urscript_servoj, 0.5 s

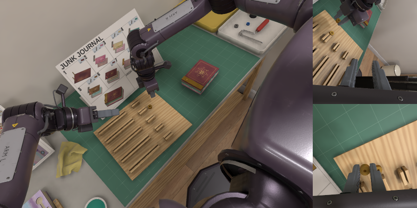R joints 82 13 -111 65 -65 2 -97, 543 -75 68, 0 1 -100, -88 47 0, 18. L joints 97 46 -118 81 -45 61 -97, 496 134 250, -32 -76 -57, -71 -21 67, 26. Torso joints 824. Base. Camera 118 250 831, 41 -33 -85, -77 -63 -13
servoj([1.4236, 0.2229, -1.9445, 1.1339, -1.1311, 0.0345, -1.7003]) # right
rq_move(214) # right
servoj([1.6955, 0.8002, -2.0575, 1.4216, -0.7818, 1.0614, -1.6943]) # left
rq_move(194) # left
set_torso([0.824])
set_base([0.000, 0.000, 0.0000])

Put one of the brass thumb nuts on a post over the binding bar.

servoj([1.5432, 0.4100, -1.9963, 1.4417, -1.1286, 0.0323, -1.8433]) # right
rq_move(254) # right
servoj([1.6995, 0.8015, -2.0570, 1.4236, -0.7843, 1.0623, -1.6929]) # left
set_torso([0.822])
set_base([0.000, 0.000, 0.0002])
